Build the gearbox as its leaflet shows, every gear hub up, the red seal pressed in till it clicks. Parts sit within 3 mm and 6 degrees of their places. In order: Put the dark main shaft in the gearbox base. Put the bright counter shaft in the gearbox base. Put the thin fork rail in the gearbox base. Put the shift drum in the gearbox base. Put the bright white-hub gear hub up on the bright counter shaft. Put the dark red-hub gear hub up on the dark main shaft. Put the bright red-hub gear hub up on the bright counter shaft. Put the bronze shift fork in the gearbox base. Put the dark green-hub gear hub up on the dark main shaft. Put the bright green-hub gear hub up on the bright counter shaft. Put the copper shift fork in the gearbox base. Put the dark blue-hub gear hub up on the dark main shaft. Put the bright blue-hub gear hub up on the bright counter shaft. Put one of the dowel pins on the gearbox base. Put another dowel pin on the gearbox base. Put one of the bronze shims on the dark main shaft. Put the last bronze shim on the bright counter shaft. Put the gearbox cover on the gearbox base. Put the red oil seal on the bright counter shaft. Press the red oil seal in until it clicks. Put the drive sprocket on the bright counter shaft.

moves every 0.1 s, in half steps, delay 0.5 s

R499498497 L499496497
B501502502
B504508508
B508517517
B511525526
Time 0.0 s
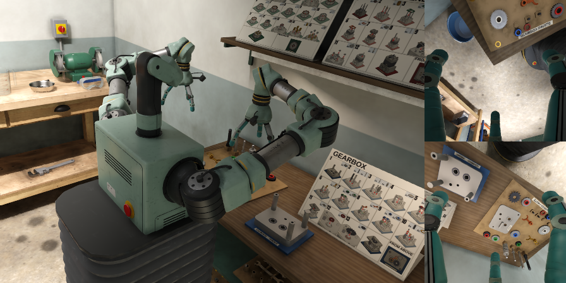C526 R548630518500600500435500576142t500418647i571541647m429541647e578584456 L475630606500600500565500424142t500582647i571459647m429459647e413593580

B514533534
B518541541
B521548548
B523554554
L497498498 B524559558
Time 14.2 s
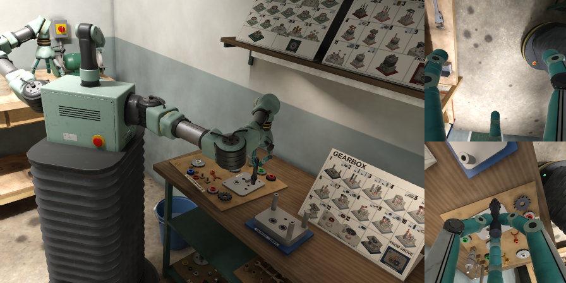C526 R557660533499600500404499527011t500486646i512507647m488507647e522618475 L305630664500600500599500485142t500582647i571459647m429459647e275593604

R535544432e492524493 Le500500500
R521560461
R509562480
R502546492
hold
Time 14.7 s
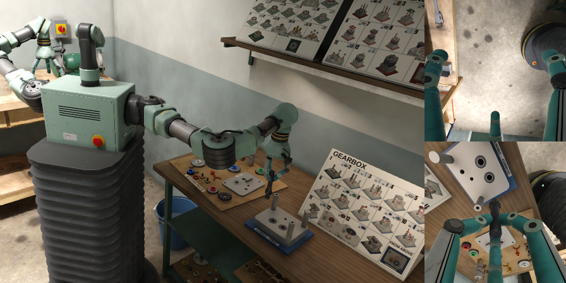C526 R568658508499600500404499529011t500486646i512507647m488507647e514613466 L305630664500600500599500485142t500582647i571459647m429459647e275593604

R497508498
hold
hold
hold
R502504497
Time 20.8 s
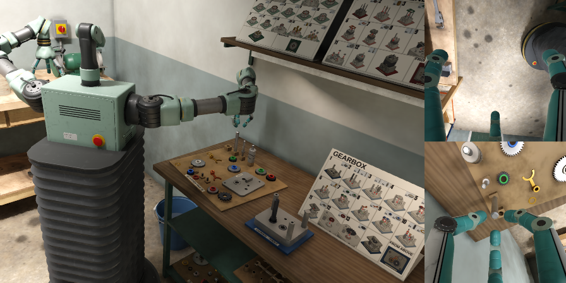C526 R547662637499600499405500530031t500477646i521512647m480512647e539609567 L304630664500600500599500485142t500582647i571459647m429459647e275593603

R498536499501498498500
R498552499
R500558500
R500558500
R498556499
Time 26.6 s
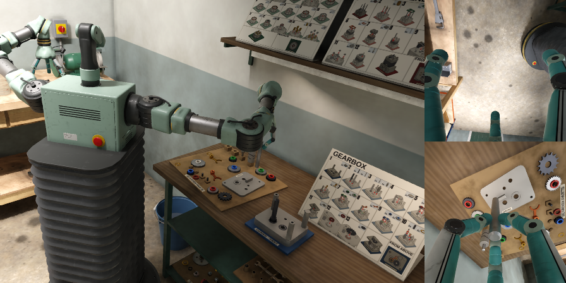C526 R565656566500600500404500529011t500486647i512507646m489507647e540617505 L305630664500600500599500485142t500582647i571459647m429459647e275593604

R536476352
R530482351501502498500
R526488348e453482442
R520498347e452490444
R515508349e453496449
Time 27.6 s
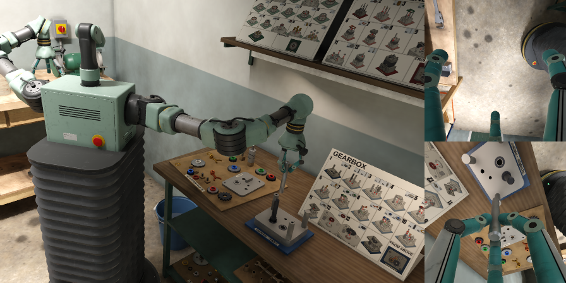C526 R580650510500600501405500530011t500486647i512507646m489507647e522606475 L305630664500600500599500485142t500582647i571459647m429459647e275593604

R498570492i484492491m517490489
R498550496
hold
hold
hold
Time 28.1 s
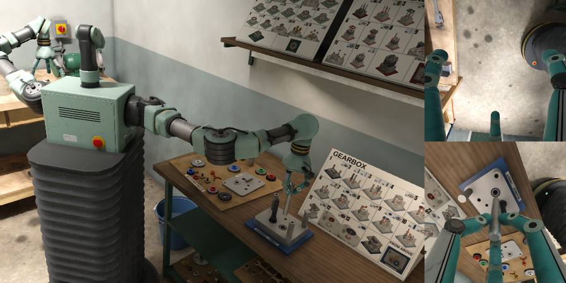C526 R581661492501600501405500530011t500486647i512507646m489507647e516611468 L305630663500600500599500485142t500582647i571459647m429459647e275594604

hold
R498508499
R498520499
R498530499
R499530497
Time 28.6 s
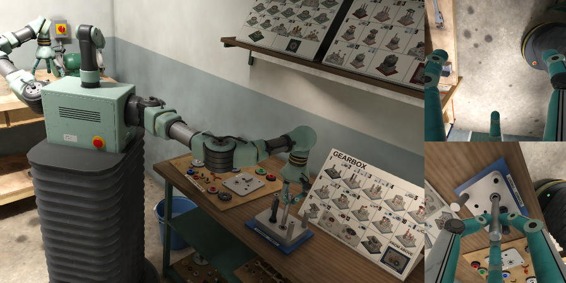C526 R581669491501600500405500530011t500486647i512507646m489507647e515617467 L305630664500600500599500485142t500582647i571459647m429459647e275593604

R499528497
R499526497501500498500
R498526499
R498524499
R498516499
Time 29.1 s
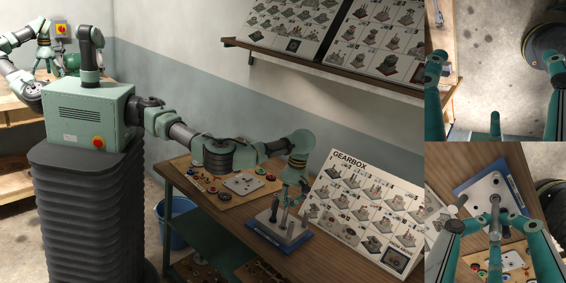C526 R581672491501600500405501530011t500486647i512507646m489507647e515619467 L305630664500600500599500485142t500582647i571459647m429459647e275593604

R498508499
hold
hold
hold
hold
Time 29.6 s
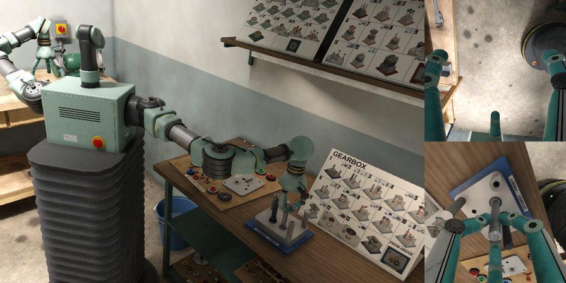C526 R581678491501600501405501530011t500486647i512507646m489507647e515622467 L305630664500600500599500485142t500582647i571459647m429459647e275593604

R498496499500498500500t500507497i491496496m509495495
Rt500500501i499500500m501500500
Rt500498500i501501500m499501500
R499496497500500500500t500497500i502501500m498501500
R499494497t500497499i503502499m497502499
R499486497t500495499i504502499m495503499
R498462499t500497500i504502500m496502500
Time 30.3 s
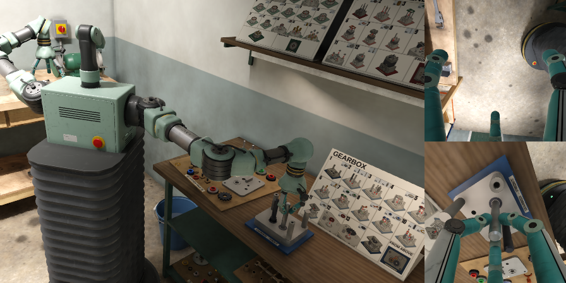C526 R581679491501600501405501530012t500486647i512507647m488507647e514623467 L305630664500600500599500485142t500582647i571459647m429459647e275593604

R497436501t500498500e504464500
R495414509m499500500e502452501
R493406524e506448506
R487420557e513456513
R480444593e524472523
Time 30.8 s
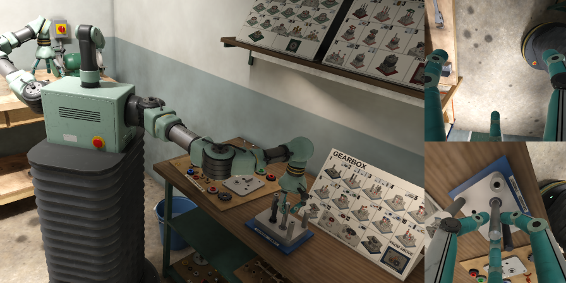C526 R581678491501600501405501530022t500480647i516509646m484510646e515623467 L305630664500600500599500485142t500582647i571459647m429459647e275593604

R475470622e531494530
R471488641e539512539
R468496648
R469502651
R468504653
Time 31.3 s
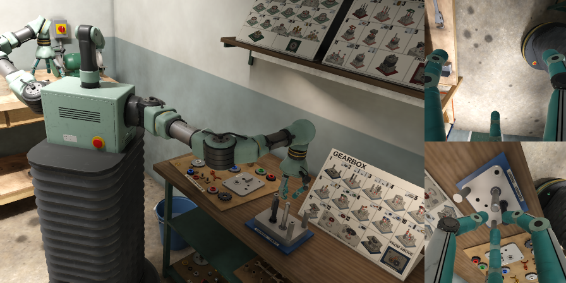C526 R580664496501600501405501530025t500480647i518510647m482510646e515615468 L304630664500600500599500485142t500582647i571459647m429459647e275593604

R468504653e560514575
R467504655e558516587
R467504655e559516593
R467502655e559510604
R468504653501500503500e555508609
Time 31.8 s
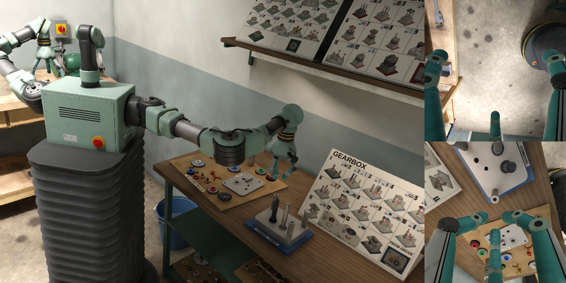C526 R576662520501600500405501530025t500479647i518510647m482510646e522615475 L305630664500600500599500485142t500582647i571459647m429459647e275593604

R468504653e552502616
R468502653e546498622
R467502655e542492627
R467502655e536488632
R467504655
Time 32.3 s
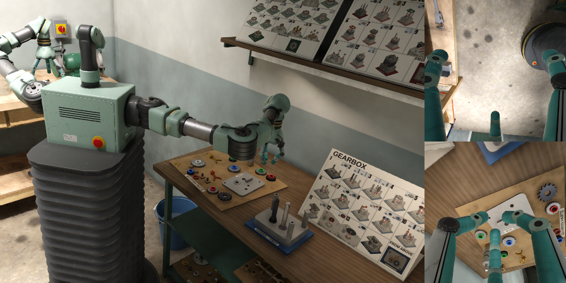C526 R570663552501600500405501530025t500479647i518510647m482510646e533618490 L305630664500600500599500485142t500582647i571459647m429459647e275593604

R468504653
R466504652
R466504652
R467506647
R468510641e487490641
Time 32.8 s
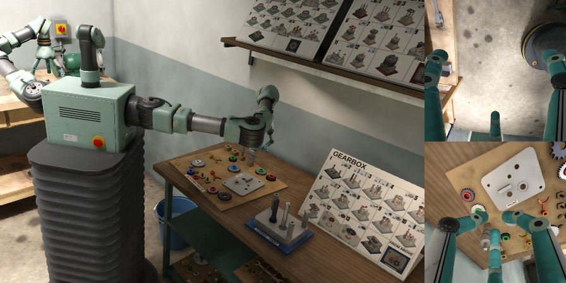C526 R564664582500600500405500530025t500479647i518510647m482510646e542617513 L305630664500600500599500485142t500582647i571459647m429459647e275594604

R473516621e484492623
R480520597
R487516562
hold
hold
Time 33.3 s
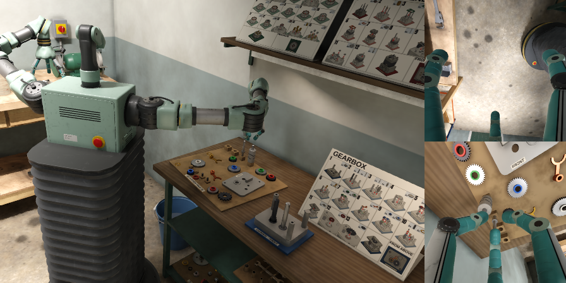C526 R558666611500600500405500530025t500479647i518510647m482510646e545615539 L305630664500600500599500485142t500582647i571459647m429459647e275594604

R497500501
hold
R498498499
R498500499m501500500
R498516499
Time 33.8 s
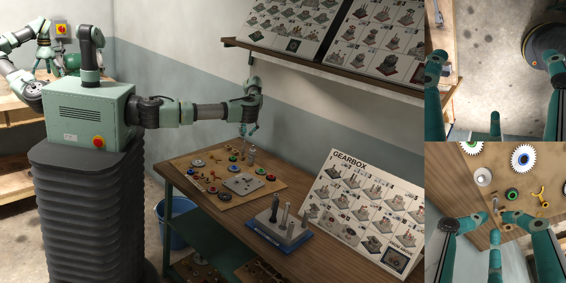C526 R555669627500600500405500530025t500479647i518510647m482510646e543614557 L304630664500600500599500485142t500582647i571459647m429459647e275593603

R499534497
R498550496
R498556496
R498554496
R499548497
R499532497500500500500
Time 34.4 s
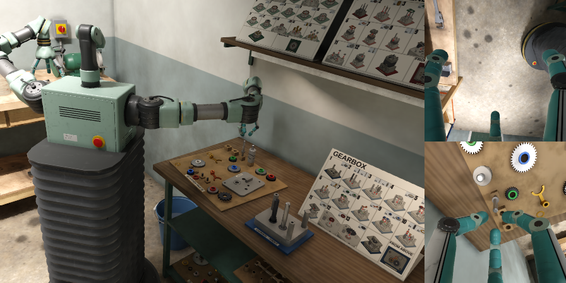C526 R555670627500600500405500530025t500479647i518510647m483510646e543614557 L304630664500600500599500485142t500582647i571459647m429459647e275593603

hold
hold
R498500499
hold
hold
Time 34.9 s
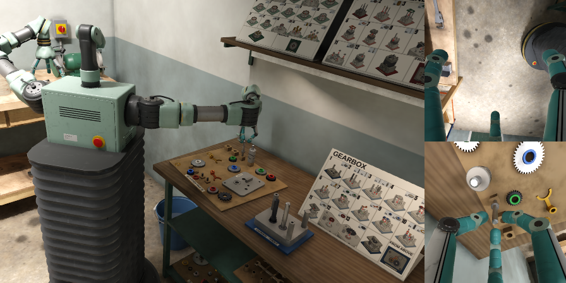C526 R555680627500600500405500530025t500479647i518510647m483510646e543618557 L304630664500600500599500485142t500582647i571459647m429459647e275593603

Rt500505500i496498500m504497500
hold
Rt500505500i495497500m504497500
Rt500505500i495497500m504498500
Rt500505500i495497500m504498500
Rt500505500i495497500m504498500
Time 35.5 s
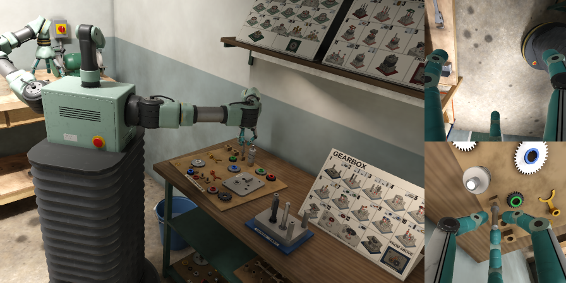C526 R555682627500600500405500530025t500479647i518510647m483510646e543619557 L304630664500600500599500485142t500582647i571459647m429459647e275593603

Rt500505500i495497500m505497500
Rt500501499i498499499m502499499
Rt500506497i492495495m508496495
Rt500510494i486492491m513492491
Rt500513492i483490488m516491489
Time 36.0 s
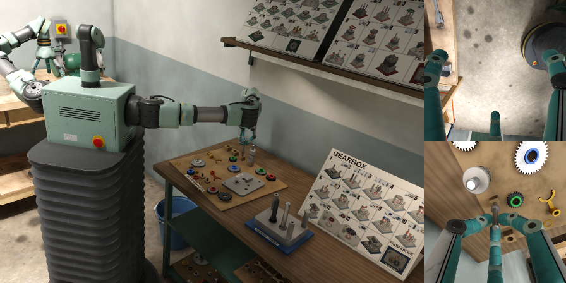C526 R555682627500600500405500530009t500488647i511506647m489506647e543619557 L304630664500600500599500485142t500582647i571459647m429459647e275593603

Ri484491489
R499494497t500512493
R499488497t500512494i485491490
R499474497
R499452497
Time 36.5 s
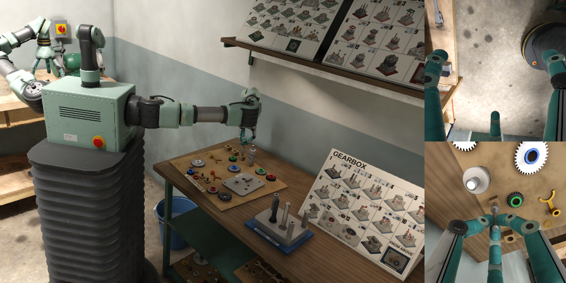C526 R555682627500600500405500530005t500490646i509505647m491505646e543619557 L304630664500600500599500485142t500582647i571459647m429459647e275593603

R494436487
R487428467
R480436444
R475456428
R478476431
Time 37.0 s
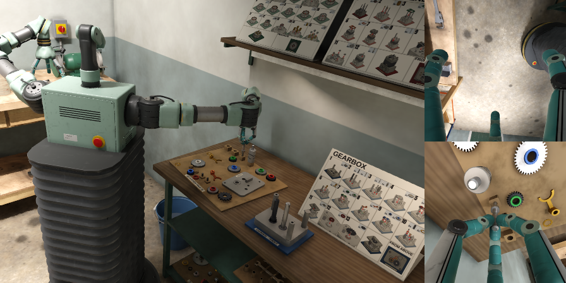C526 R555681627500600500405500530004t500490646i509505646m491505646e543619557 L305630664500600500599500485142t500582647i571459647m429459647e275593603

R483490453
hold
hold
R498498496
hold
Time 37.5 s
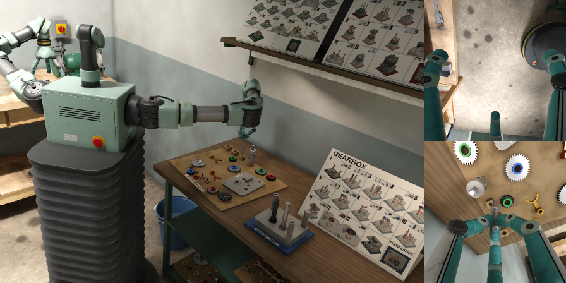C526 R552670619500600501405500530004t500490646i509505646m491505646e544615550 L304630664500600500599500485142t500582647i571459647m429459647e275593603

hold
hold
R508492470
R518488441
R532482405
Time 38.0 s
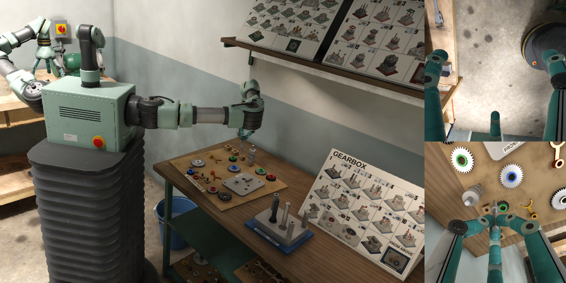C526 R551670615500600500405500530004t500490646i509505646m491505646e545615545 L304630664500600500599500485142t500582647i571459647m429459647e275593603

R542478381
R550474367
R553474362
R555474363
R555476363e484508398
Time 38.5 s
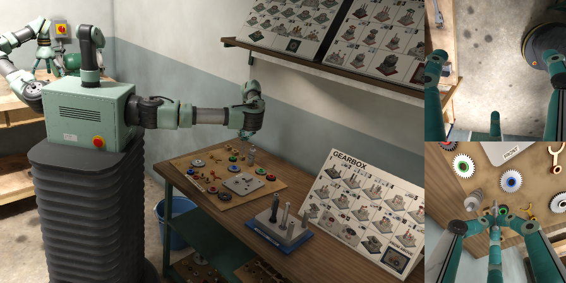C526 R552669611500600500405500530004t500490646i509505646m491505646e545615542 L304630664500600500599500485142t500582647i571459647m429459647e275593603

R556476361e478508403
R556476361e474506410
R556476361e473502412
R554476360e471496418
R554478360
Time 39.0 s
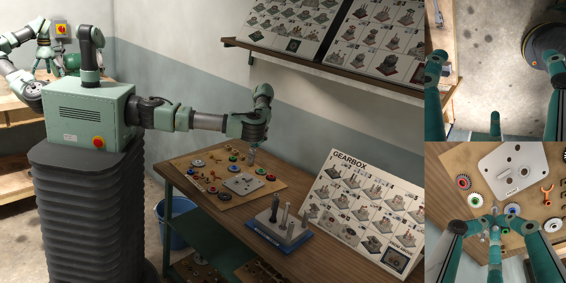C526 R562665586500600501405500530004t500490646i509505646m491505646e544616520 L305630663500600500599500485142t500582647i571459647m429459647e275593603

R551478358497500501500
R549480357i486490490m515492491
R543480356
R539480354e461480436
R535482354e463484441
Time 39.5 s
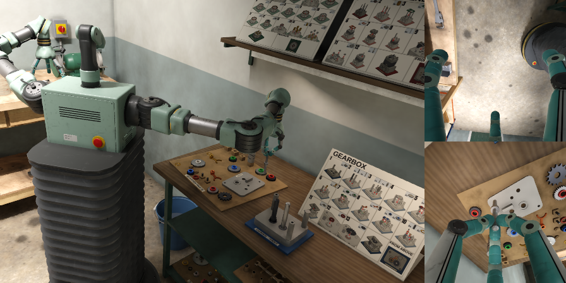C526 R573661560500600501405500530004t500490646i509505646m491505646e539617502 L305630664500600500599500485142t500582647i571459647m429459647e275593604

R528486354
R521490357
R513502366
R510514381
R505536412
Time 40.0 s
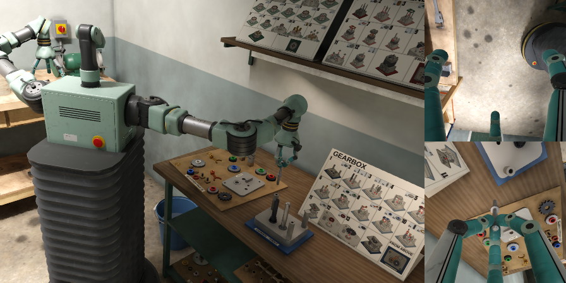C526 R582658533499600500405499530004t500490646i509505646m491505646e532613488 L305630664500600500599500485142t500582647i571459647m429459647e275593604

R502556445e484536479
R500566472e492548486
R498566487
R499548495
hold
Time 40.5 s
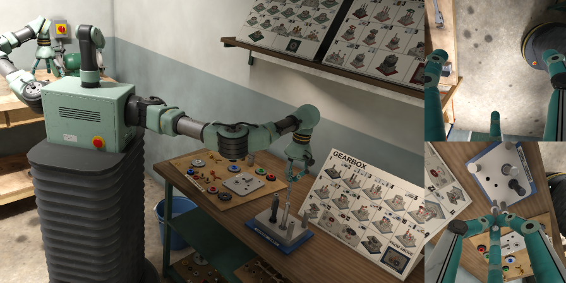C526 R586658508499600500405499530004t500490646i509505646m491505646e525611478 L305630664500600500599500485142t500582647i571459647m429459647e275593604

hold
hold
hold
hold
R498510499
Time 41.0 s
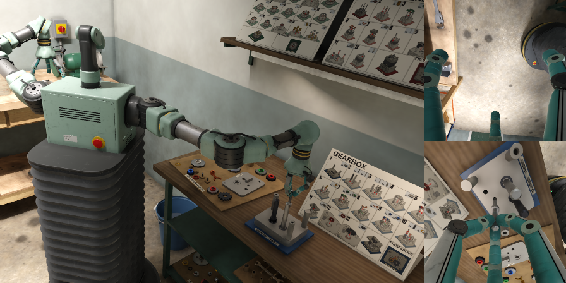C526 R586670503499600499405499530004t500490646i509505646m491505646e523618475 L305630664500600500599500485142t500582647i571459647m429459647e275594604

R498522499
R498528499
R498530499
R498528499
R498528499
R498526499
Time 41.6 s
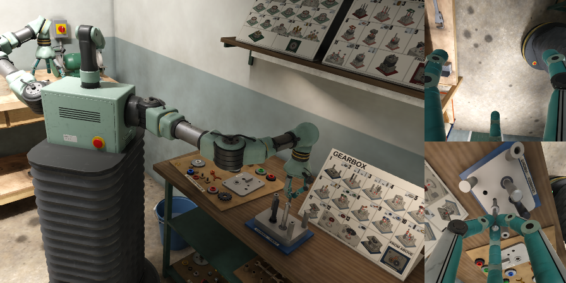C526 R586672503499600499405500530004t500490646i509505646m491505646e523619475 L305630664500600500599500485142t500582647i571459647m429459647e275594604

R498524499
R498518499
hold
hold
hold
